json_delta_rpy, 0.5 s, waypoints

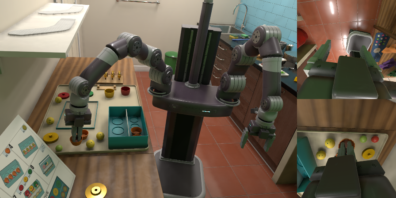R 503 -487 60, 14 -9 -99, 49 -86 15, 8. L 352 271 26, 0 0 -100, 0 -100 0, 94. Base. Camera 1191 -152 681, -86 -7 -50, -13 99 8

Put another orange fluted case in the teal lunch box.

{"right": {"position": {"x": -73.0, "y": 77.6, "z": 47.4}, "rotation": {"roll": 0.1, "pitch": -0.1, "yaw": -5.7}, "grip": 0.12}, "left": {"position": {"x": -0.5, "y": 0.6, "z": 0.0}, "rotation": {"roll": -0.1, "pitch": -0.1, "yaw": 0.0}}, "base": {"forward": 0.2, "left": -0.2, "turn_left": 0.0}}
